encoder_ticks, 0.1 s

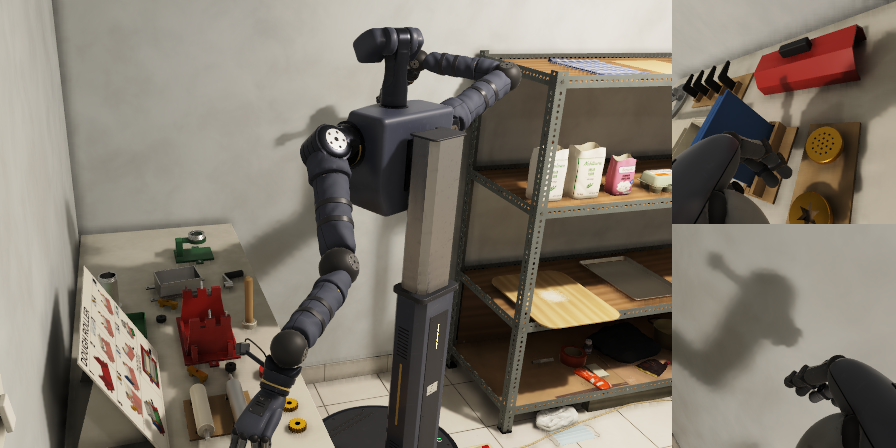R joints 17 112 -7 113 101 -57 22, 457 -438 447, 0 0 -100, 100 0 0, 96, tips 15 -12 123, 21 106 124, 4 106 125, -13 107 122, -28 104 102. L joints -43 22 112 48 41 -50 -14, -302 740 57, 0 0 -100, 27 -96 1, 62, tips 15 -8 124, 24 -85 125, 6 -85 125, -10 -40 66, -21 -39 60. Torso joints 802. Base. Camera -1157 1358 961, 67 -64 -37, -68 -73 4
2243,3321,1968,3328,3193,1399,2297,96,15,-12,123,21,106,124,4,106,125,-13,107,122,-28,104,102,1555,2298,3324,2599,2513,1475,1888,62,15,-8,124,24,-85,125,6,-85,125,-10,-40,66,-21,-39,60,802,0,0,2048

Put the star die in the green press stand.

2244,3322,1967,3329,3193,1399,2297,96,15,-12,123,21,106,124,4,106,125,-13,107,122,-28,104,102,1565,2309,3318,2560,2518,1507,1868,57,15,-12,124,24,-83,125,6,-83,125,-10,-40,65,-21,-39,60,802,0,0,2048
